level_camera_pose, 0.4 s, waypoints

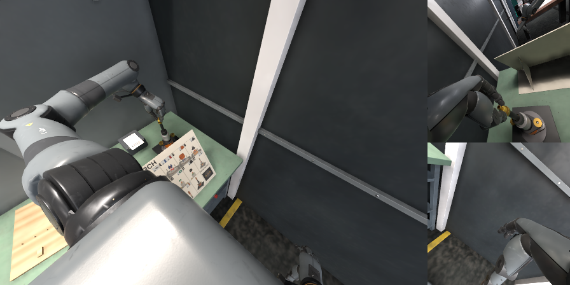R 306 709 -23, -1 100 1, 64 0 76, 96, tips 17 -13 122, 29 106 123, 6 107 125, -18 107 121. L -278 491 546, -1 100 0, -98 -1 17, 2, tips 17 -33 124, 25 -59 125, 6 -44 68, -13 -41 61. Base. Head 40 52. Camera 1543, 0 78 62, 100 0 0
R576677244499600501564500576096t500500500i500500500m500500500r500500500 L431623387499600500402499517002t500500500i500500500m500500500r500500500 B500500500 E500500

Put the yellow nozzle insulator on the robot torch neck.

R576677244500600501564500576096 L431623386499600500402499517000t502494498i499507498
